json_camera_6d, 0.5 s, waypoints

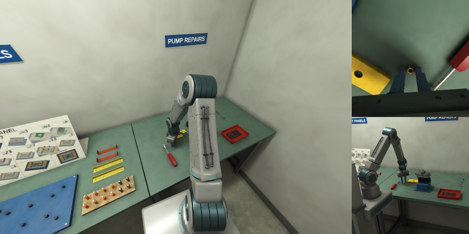R -16 196 855, 0 76 65, -37 60 -71, 21. Base. Head -20 41. Camera 727, 0 -76 -66
{"arm": {"position": [-0.016, 0.196, 0.855], "rotation": [0.930, 0.238, -0.279, -0.367, 0.604, -0.708], "gripper": 0.021}, "base": [0.000, 0.000, 0.000], "head": [-0.354, 0.715]}

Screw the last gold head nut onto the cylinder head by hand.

{"arm": {"position": [-0.016, 0.202, 0.860], "rotation": [0.930, 0.239, -0.279, -0.367, 0.605, -0.707], "gripper": 0.000}, "base": [0.000, 0.000, 0.000], "head": [-0.354, 0.715]}
